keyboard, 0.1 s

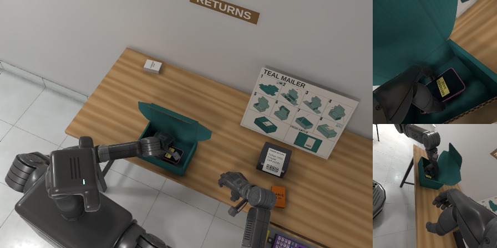R 227 1316 520, -5 99 9, -56 -10 83, 49, tips 15 15 124, 21 79 126, 4 79 125, -13 80 122, -28 81 110. L -13 1433 752, 0 100 0, -42 -1 -91, 67, tips 15 -5 125, 24 -86 125, 6 -87 125, -10 -42 56, -22 -41 51. Base. Camera 2257, 4 85 53, 100 -5 0

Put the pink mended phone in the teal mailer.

L> f1 s1 x15
